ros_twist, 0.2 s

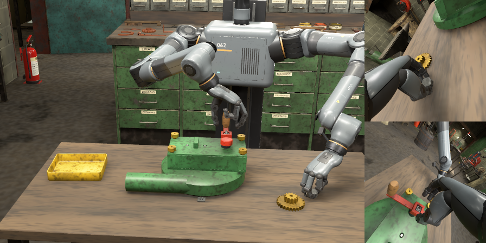R 565 9 201, 0 -1 -100, -13 99 -1, 50, tips 17 13 123, 27 80 125, 6 80 124, -13 40 67. L 626 294 17, -1 0 -100, -74 67 1, 21, tips 18 -29 123, 25 -69 125, 6 -65 124, -14 -43 56. Base. Camera 1935 142 763, -91 -18 -38, -20 98 0

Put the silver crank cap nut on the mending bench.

right_twist: {linear: {x: 0.003, y: -0.002, z: -0.061}, angular: {x: 0.02, y: 0.01, z: 0.07}}
right_gripper: {position: 0.050}
right_thumb: {thumb_x: 0.000, thumb_y: 0.000, thumb_z: 0.000}
right_index: {index_x: 0.000, index_y: 0.000, index_z: 0.000}
right_middle: {middle_x: 0.000, middle_y: 0.000, middle_z: 0.000}
right_ring: {ring_x: 0.000, ring_y: 0.000, ring_z: 0.000}
left_twist: {linear: {x: -0.002, y: -0.001, z: -0.002}, angular: {x: 0.00, y: 0.00, z: -0.02}}
left_gripper: {position: 0.007}
left_thumb: {thumb_x: -0.014, thumb_y: 0.067, thumb_z: 0.037}
left_index: {index_x: 0.005, index_y: -0.035, index_z: 0.015}
left_middle: {middle_x: 0.000, middle_y: -0.027, middle_z: 0.012}
left_ring: {ring_x: 0.000, ring_y: 0.000, ring_z: 0.000}
cmd_vel: {linear: {x: 0.000, y: 0.000}, angular: {z: 0.00}}
